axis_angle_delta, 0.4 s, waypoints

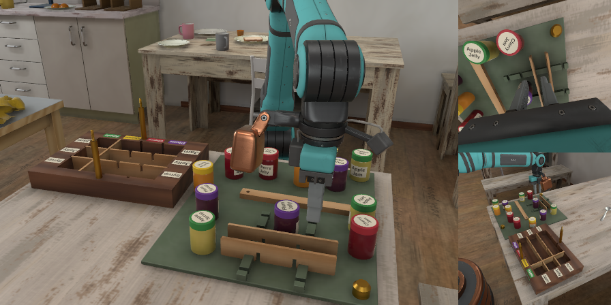R 811 341 102, 0 0 -100, 99 16 0, 26. Camera 1388 472 467, -82 -40 -42, -44 90 -1

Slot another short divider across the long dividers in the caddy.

position: -0.1 -0.2 -5.9; rotation: 0.99 -0.13 -0.01 0.2
